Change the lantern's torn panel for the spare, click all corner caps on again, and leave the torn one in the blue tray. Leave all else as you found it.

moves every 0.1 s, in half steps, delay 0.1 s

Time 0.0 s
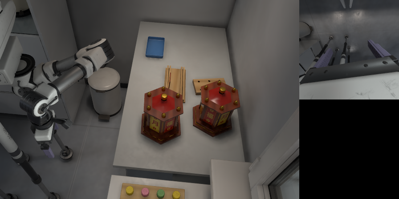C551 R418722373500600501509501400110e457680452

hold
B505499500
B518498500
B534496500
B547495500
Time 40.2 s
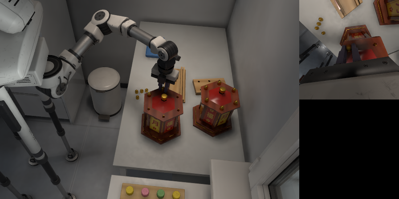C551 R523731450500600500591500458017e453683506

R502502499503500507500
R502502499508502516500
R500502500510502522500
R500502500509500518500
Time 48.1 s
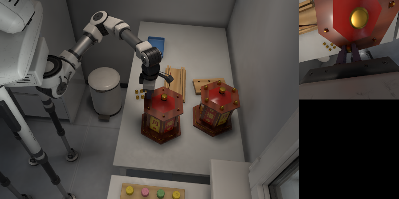C551 R507732441500600500488500401017e451687510

hold
hold
R500500500508500498500
R500500500516500497500
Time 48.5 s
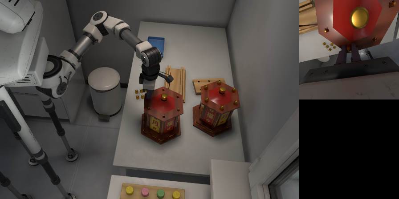C551 R507732441500600500488500401017e451687510

R500498500522500496500
R500500500519500498500
R501494502503500501500
R502490504486500502500
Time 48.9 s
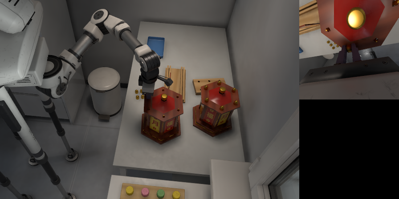C551 R507731441502599513488513402017e453681506

R501490502479500501500
R499494498481500502500
R500496496489500501500
hold
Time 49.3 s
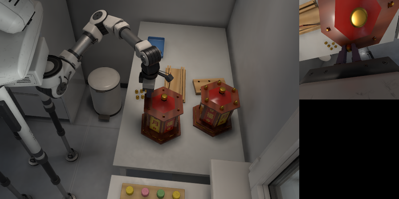C551 R507730441501600503488503401017e451685509

R500500500
hold
hold
hold
R500484500
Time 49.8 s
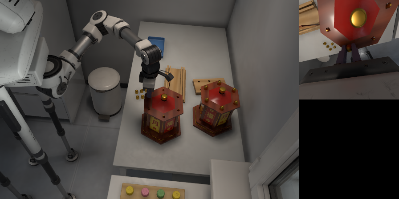C551 R507729441501600500488500401017e451686510

R499466503
R501452515500496500500
R500456533501492502500
R500486560501490502500
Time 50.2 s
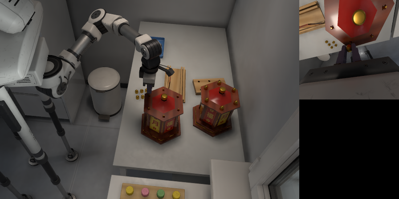C551 R507722443500600500490500401017e450684509

R500524582500488500500
R499558589500486500500
R498576583500486500500
R500588569500486500500
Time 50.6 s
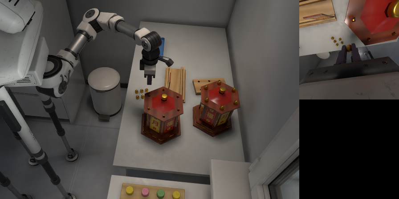C551 R507726457500600500498500400017e441687516

R500594560500484500500e463544529
R498600552500484500500
R499602545500486500500
R500606533500486500500
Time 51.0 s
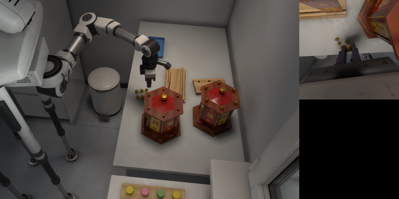C551 R507749472500600500510500400017e434697522

R501606524502486499500
R498596514502490499500
R499580507499494498500
R499556503499496498500
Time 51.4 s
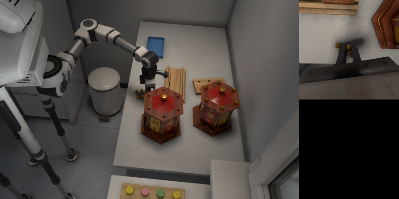C551 R507768476500600500518500402017e431708525

R500536500
R500522500
R500514500500500500513
hold
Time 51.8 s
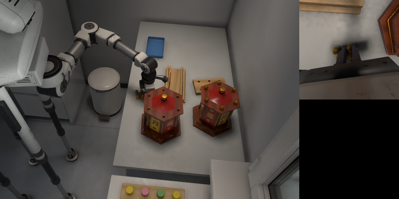C551 R507777477500600500520500402017e431713525

hold
hold
hold
hold
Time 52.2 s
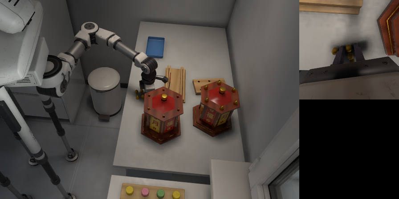C551 R507777476500600500519500402029e431713525

hold
hold
R500476504
R500450504501498502515
R501434502500488500500
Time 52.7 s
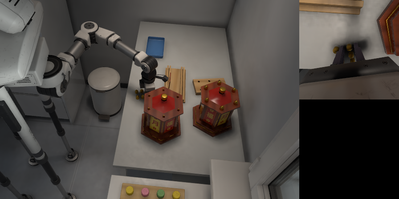C551 R507776477500600500520500402030e431712525

R501436497500478500500
R502434495500470500500
R504430489500464500500
R506426486500462500500
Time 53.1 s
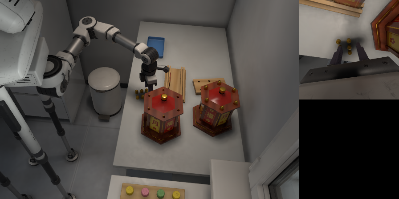C551 R507762476500600500533500406042e431704525

R507426481499462503500
R508430476499464503500
R511432472500464500500
R514434469500464500500
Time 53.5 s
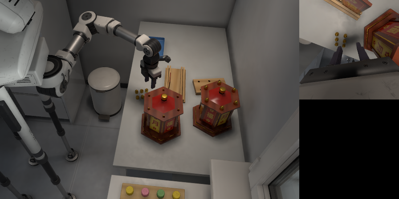C551 R508745471500600500560500420044e433695522

R513436463500464500500
R514440460500464500500
R516442455500462500500
R519446451500462500500
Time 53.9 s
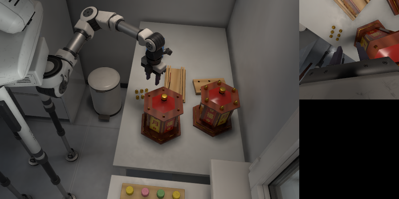C551 R511731463500600500579500439044e438686517

R520448448500464500500
R520452446500464500500e542484467
R520456444500464500500e548492466
R522462440498464501500
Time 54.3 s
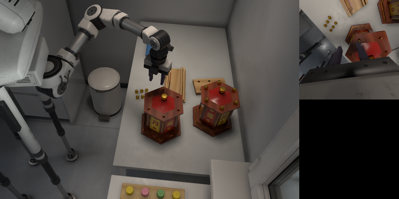C551 R515721452500600500593500462044e446679509

R523462438500462500500
R522468436500462500500e547490455
R522476436500466500500e550502456
R521494443500476500500
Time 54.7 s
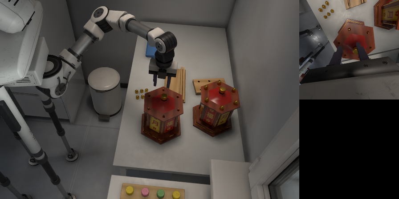C551 R520713439500600500599500488044e455675500

R518504454500486500500
R511516472
R504524489
R499518498
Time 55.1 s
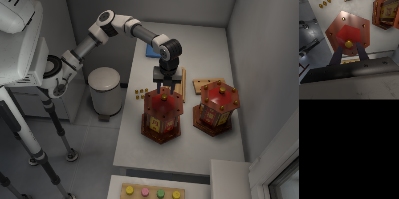C551 R523715431500600500600500498044e462675494

hold
hold
hold
R498518501
R496536502
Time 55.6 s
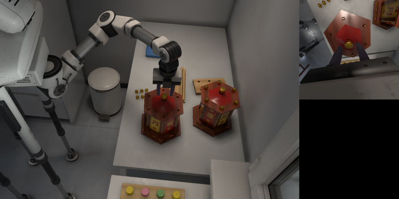C551 R523716431500600500600500497044e462676494

R496536502
R498524501
hold
R500504500
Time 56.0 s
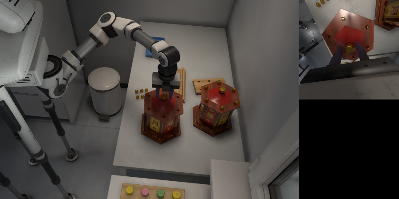C551 R523722431500600500600500497044e462679496

hold
R500500500500500500460
R500500500500500500460
R500500500500500500460
hold
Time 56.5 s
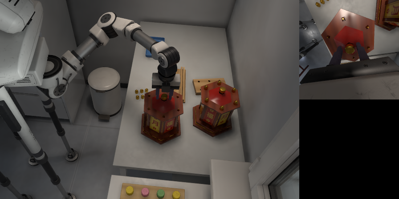C551 R523723431500600500600500497043e462679496

R500500500500500500464
hold
hold
hold
R500492500
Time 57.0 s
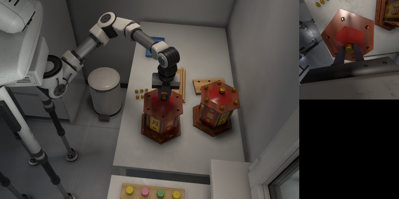C551 R523723431500600500600500497027e462679496

R500484500
R500476500
R500470500
R500462500
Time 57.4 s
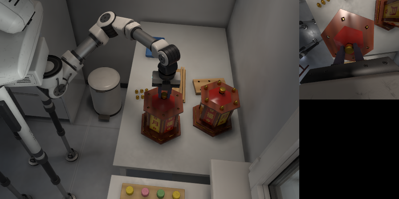C551 R523720431500600500600500497027e462678496

R499458503
R495466522
R492478548
R486488582
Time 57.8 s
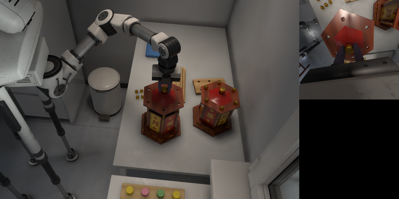C551 R522712434500600500600500497027e461675495

R481492603
R479498612
R479504612
R479508612
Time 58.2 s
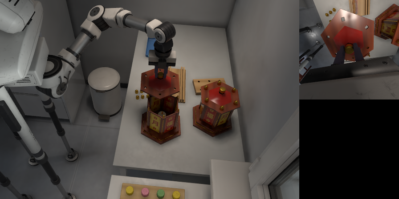C551 R518712455500600500600500497027e450677506

R480512612
R480518610
R479524608
R479530608
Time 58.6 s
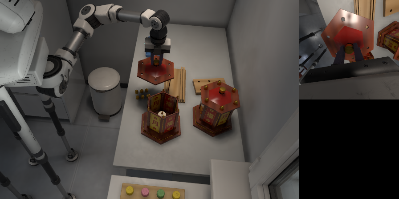C551 R514715478500600500600500497027e438682516

R481536607
R481544603
R482552597e448516521
R483562593e451504514
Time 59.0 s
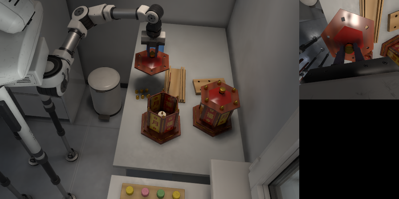C551 R509723501500600500600500497027e427689522

R484568586e456516515
R485580576e466538516
R488590563e475548517
R492598548
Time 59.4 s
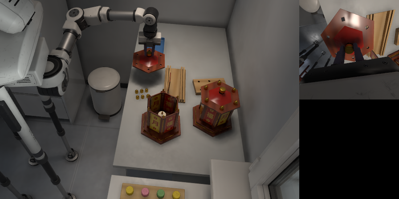C551 R506739518500600500600500497027e418693526

R492602535
R495596522
R498580510
R501556502
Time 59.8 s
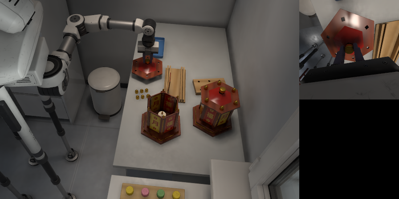C551 R505760525499600500600501497027e415704528

R499536498
R499518498499500498500
R500510500499500498517
hold
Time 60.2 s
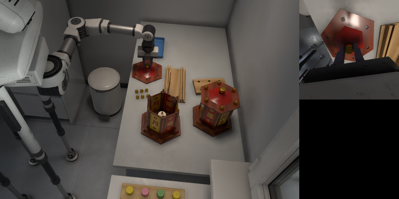C551 R505767525500600500600500497027e415708529

hold
hold
hold
hold
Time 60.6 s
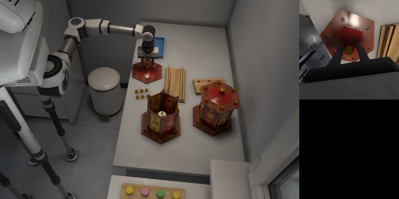C551 R505768525500600500600500497044e415709529

hold
hold
R500476500
R499454498500500500480
R500438482
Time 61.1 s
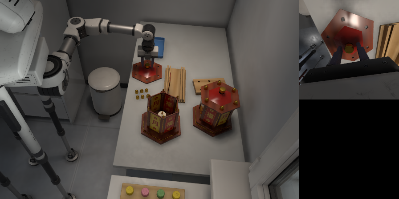C551 R505764525500600500600500497044e415708529

R500434462
R501436437
R501442420
R502448408
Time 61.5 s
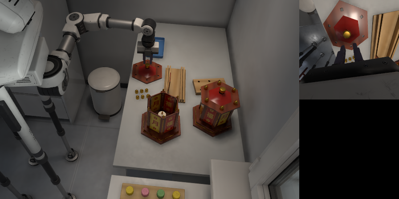C551 R505751515500600500600500497024e415701528

R501452404
R501456404
R501458404
R501462402
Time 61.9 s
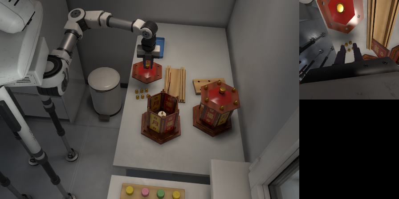C551 R505742498500600500600500497024e420694526

R501464400
R501468400
R501468400500498500500
R501470400
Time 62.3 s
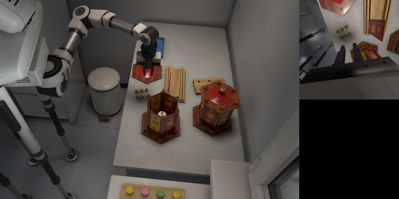C551 R505734474500600500600500498024e428688522

R500470398
R502474399498500501500
R502474399
R502478397e564490458
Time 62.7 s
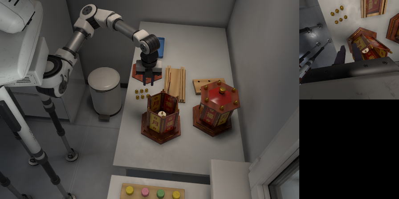C551 R506728453500600500600500498024e439682515

R501482400e570506457
R502494417e560506462
R502504439
R500516469
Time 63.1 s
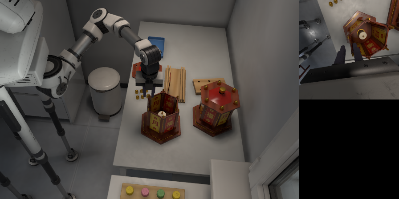C551 R506725434500600500600500498024e452681506

R499522489
R500518500
hold
hold
